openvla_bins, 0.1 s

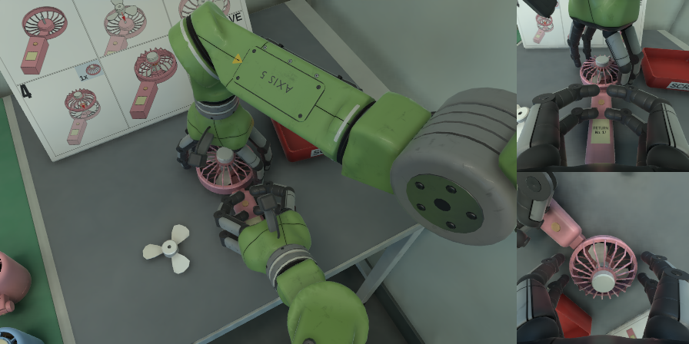R -55 -14 693, 1 53 85, -95 -25 17, 111, tips 18 -63 147, 18 63 147, -18 63 147, -18 -63 147. L -17 43 636, -35 -46 81, 92 -34 21, 8, tips 18 12 130, 18 -12 131, -18 -13 130, -18 10 130. Base. Camera 604, -1 -53 -85

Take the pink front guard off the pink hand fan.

128 127 128 128 128 128 224 128 128 128 128 128 128 128 128 128 128 128 128 128 128 128 128 128 128 15 128 128 128 128 128 128 128 128 128 128 128 128 128 128 128
